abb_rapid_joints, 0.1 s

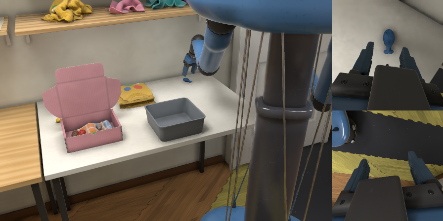R joints -3 10 89 0 -99 -87, 498 -192 743, 0 0 -100, 100 0 0, 81. L joints 14 36 64 -12 -81 33, 684 410 846, 26 27 -93, 73 -69 0, 55. Torso joints 642. Base. Camera -1123 187 1584, 86 17 -48, 18 -98 -3
T_ROB_R: MoveAbsJ [-3.4,9.7,89.0,-0.3,-98.5,-86.7], vmax, fine, tool0;
T_ROB_R: g_MoveTo 80.6;
T_ROB_L: MoveAbsJ [13.8,36.0,64.1,-11.7,-81.4,32.8], vmax, fine, tool0;
T_ROB_L: g_MoveTo 55.0;
Set_torso [642.4];
Set_base [0.0,0.0,0.0];

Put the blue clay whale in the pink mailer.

T_ROB_L: MoveAbsJ [13.9,36.1,63.8,-11.5,-81.3,32.1], vmax, fine, tool0;
